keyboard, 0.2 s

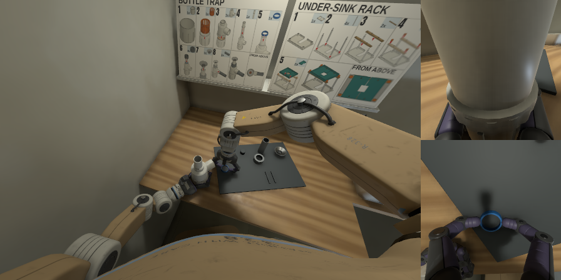R 73 631 331, 0 100 0, 92 0 -40, 35, tips 0 -26 130, 0 26 131. L -9 612 307, 79 7 60, 61 0 -80, 1, tips 0 14 140, 0 -4 141. Base. Camera 638, 0 77 63, 100 0 0

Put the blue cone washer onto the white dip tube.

R> r3 x16 thumb 0 2 0 index 0 -2 -1 L> x1
